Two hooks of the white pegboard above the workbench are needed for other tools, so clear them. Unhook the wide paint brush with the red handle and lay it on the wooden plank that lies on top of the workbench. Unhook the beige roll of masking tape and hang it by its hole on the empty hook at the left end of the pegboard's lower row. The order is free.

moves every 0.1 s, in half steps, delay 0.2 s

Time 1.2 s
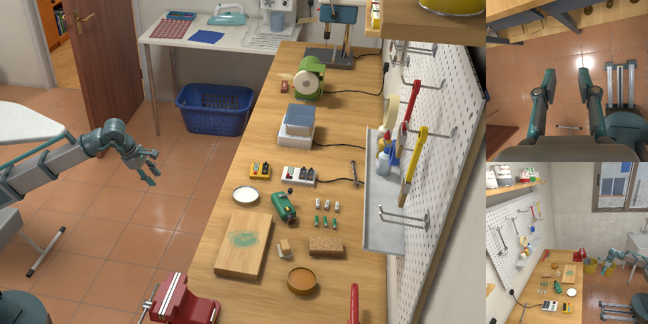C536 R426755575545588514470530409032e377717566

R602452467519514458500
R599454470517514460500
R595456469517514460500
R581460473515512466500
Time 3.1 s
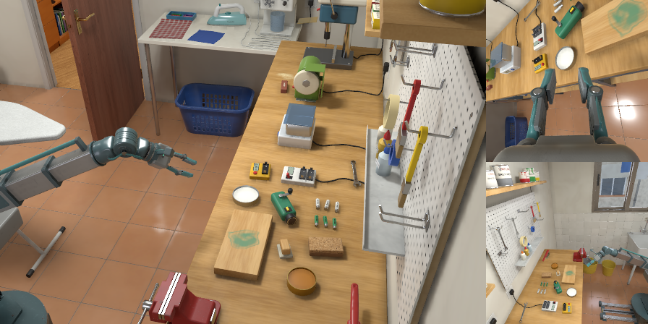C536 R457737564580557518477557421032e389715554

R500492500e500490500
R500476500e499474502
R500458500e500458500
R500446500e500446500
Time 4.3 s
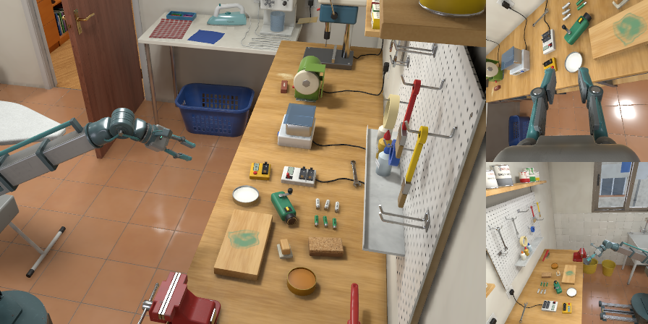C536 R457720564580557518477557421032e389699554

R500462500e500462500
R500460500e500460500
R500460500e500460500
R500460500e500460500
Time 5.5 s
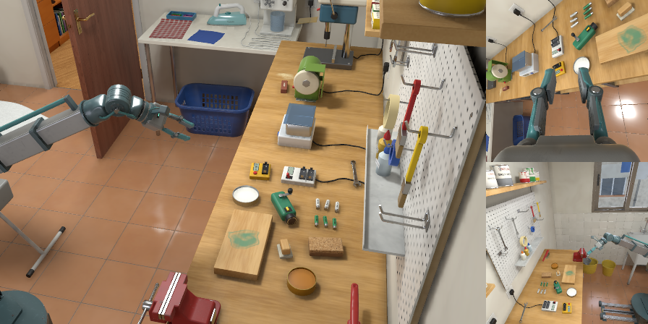C536 R457702564580557518477557421032e389679554

R500458500e500458500
R500456500e500456500
R500456500e500456500
R500456500e500456500
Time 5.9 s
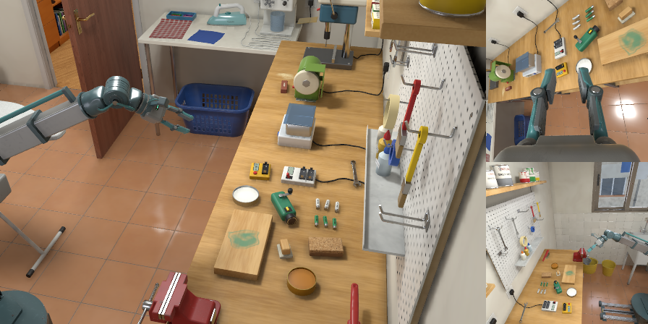C536 R457694564580557518477557421032e389672554

R500458500e500458500
R500456500e500456500
R500456500e500456500
R500456500e500456500
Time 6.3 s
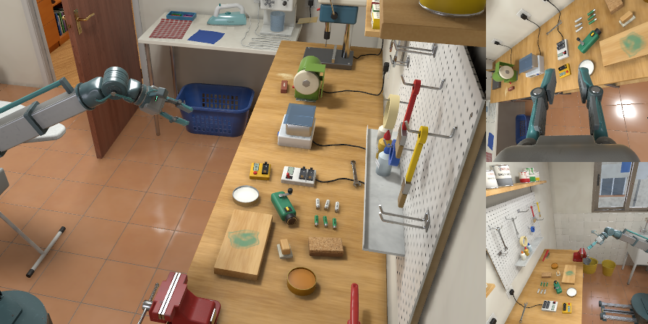C536 R457688564580557518477557421032e389665554

R500456500e500456500
R500454500e500454500
R500454500e500454500
R500458500e500458500
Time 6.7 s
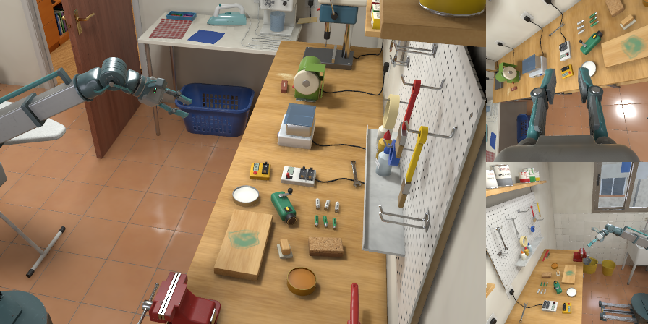C536 R457680564580557518477557421032e389658554

R500466500e500466500
R500478500e500476500
R500488500
hold
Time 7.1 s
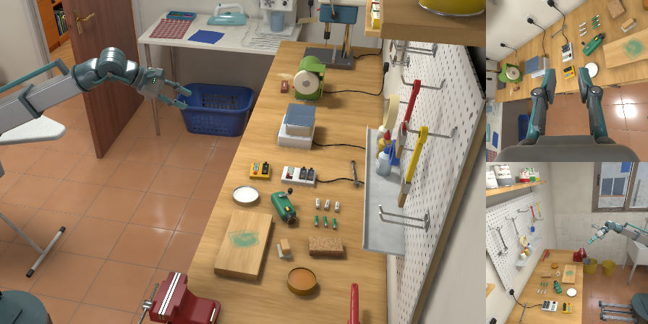C536 R457673564580557518477557421032e389651554

hold
hold
hold
B503500500
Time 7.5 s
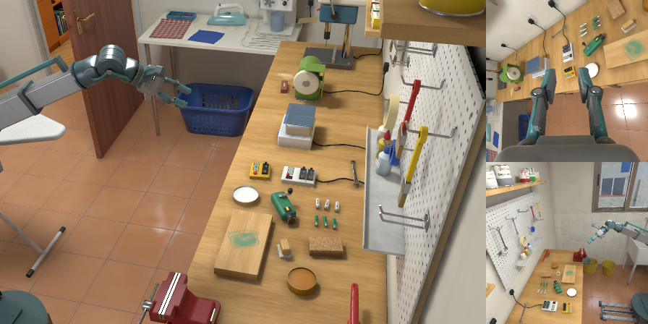C536 R457672564580557518477557421032e389649554

B510500500
B520500500
B530500500
B538500500
B546500500
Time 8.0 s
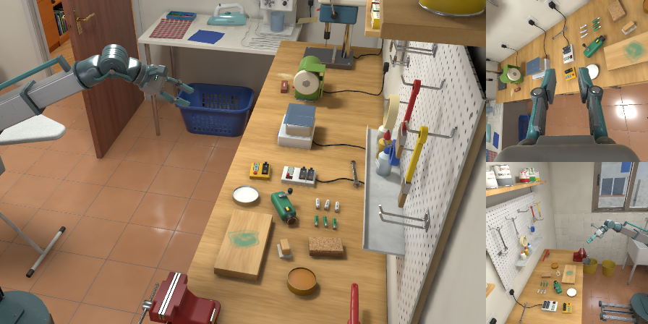C536 R460671564580557518477557421032e393649554

B553500500
B559500499
B564501499
B568501500
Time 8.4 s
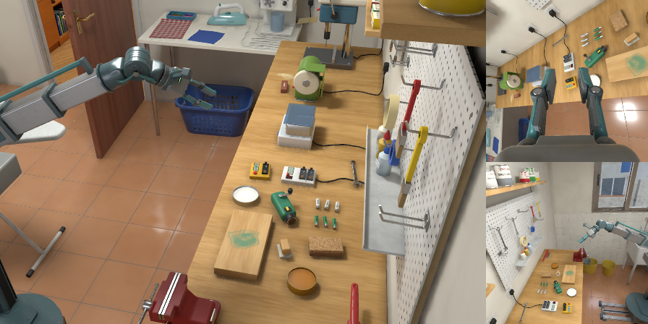C536 R479671560580557518477557421032e411649550

B570500500
B571500500
B571500500
B570500500
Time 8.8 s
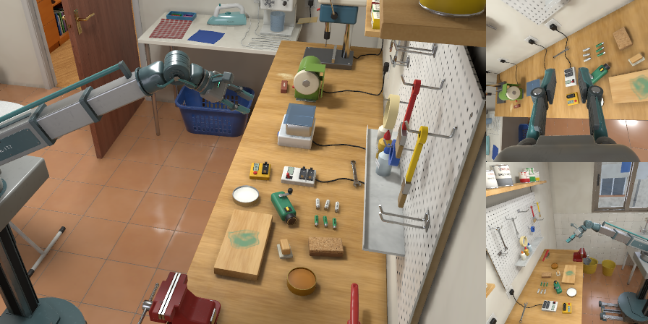C536 R503671554580557518477557421032e438649543

B567501499
B563501499
B557500500
B551500500
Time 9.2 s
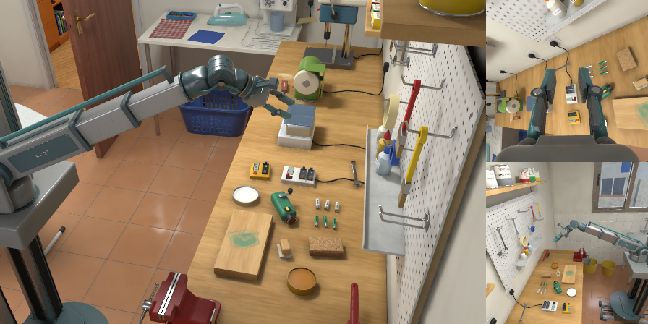C536 R536672546580557518477557421032e467649537

B544500500
B536500500
B527500500
B517500500
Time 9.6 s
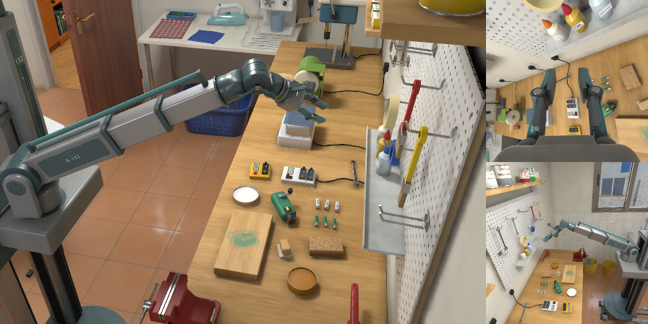C536 R558672542580557518476557421032e489649532

hold
hold
hold
hold
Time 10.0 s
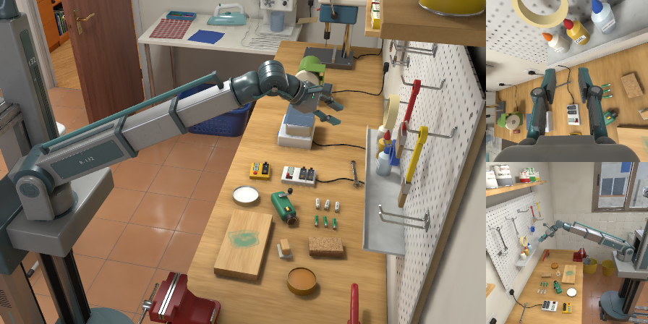C536 R566672540580558518477557421032e497649530

hold
hold
hold
R521502496
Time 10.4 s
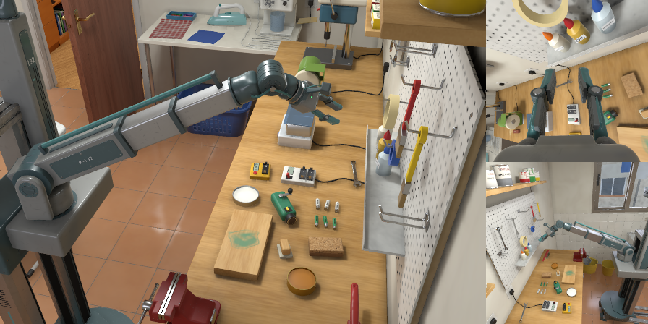C536 R565672540580557518477557421032e497649530

R547506490
R580508480
R606510475
R618512475
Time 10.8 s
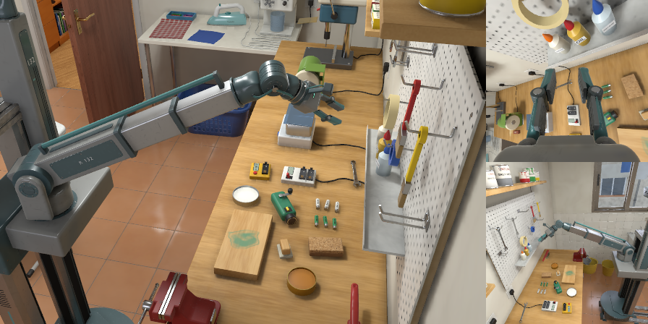C536 R566672540580557518477557421032e499649530

R620514477
R609514480
R592512482
R573512487
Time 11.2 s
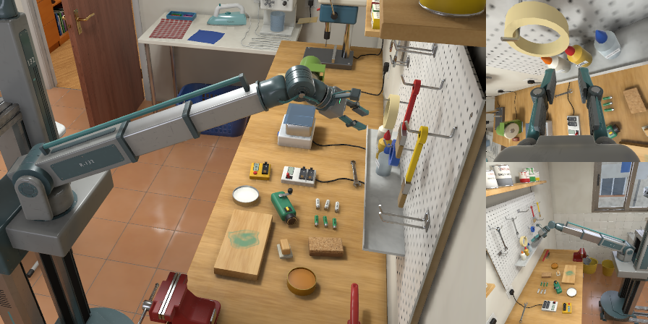C536 R585674535580557518477557421032e517650526

R555510493
R534506497
hold
hold
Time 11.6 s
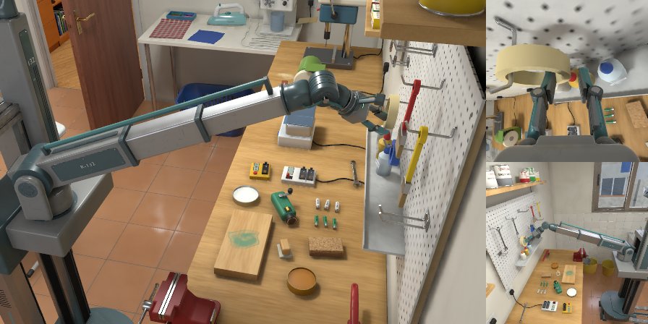C536 R598675533580557518477557421032e530651524

hold
hold
R500500500501500498478
hold
hold
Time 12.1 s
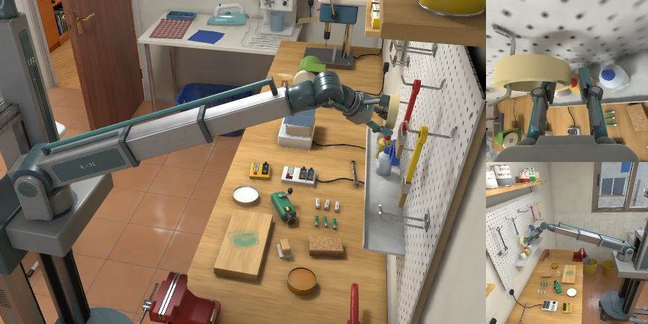C536 R601676533580557518477557421032e532652524

hold
hold
hold
hold
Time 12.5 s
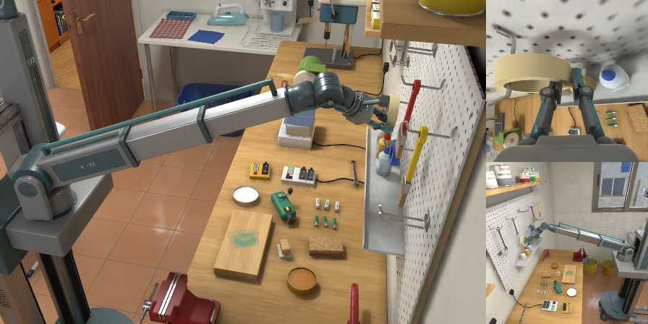C536 R601676533580557518477558422013e531652524

R500500500
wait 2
R500482500
R496466502
R475458505498502499500
R450464511
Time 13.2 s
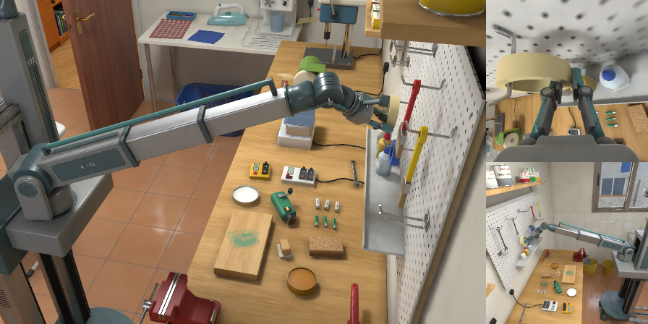C536 R601676533580557518477558422012e532652524

R424478518
R413490524
R417498548
R434500575
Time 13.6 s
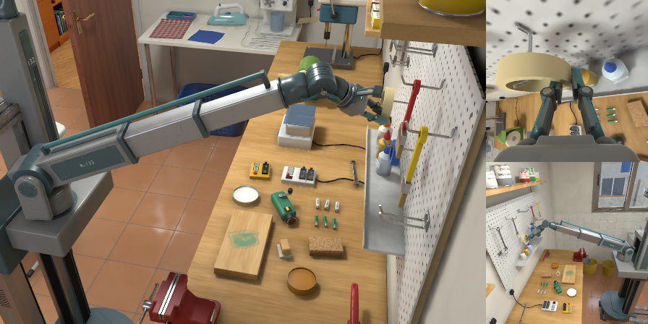C536 R595670534581557517477557421012e525647525

R467502607
R498502625
R521502636
R528502639
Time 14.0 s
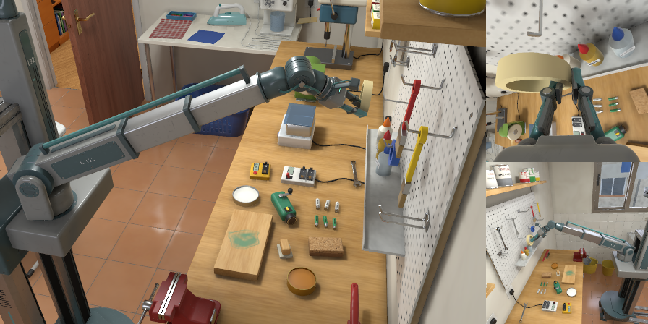C536 R583669545581556517477557421012e514647535

R529502642
R529502642
R529502642
R532502637
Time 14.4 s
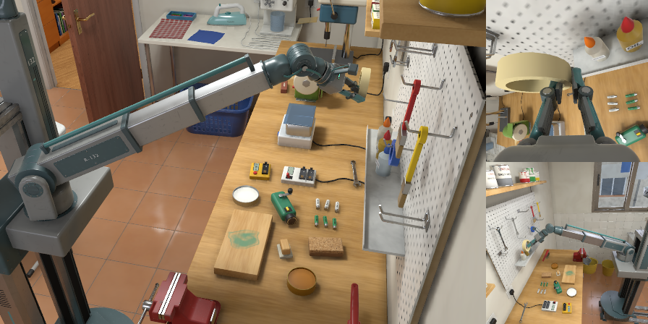C536 R587670567581557517476557421012e518647554

R549502623
R566502600
R573502562
R566502530
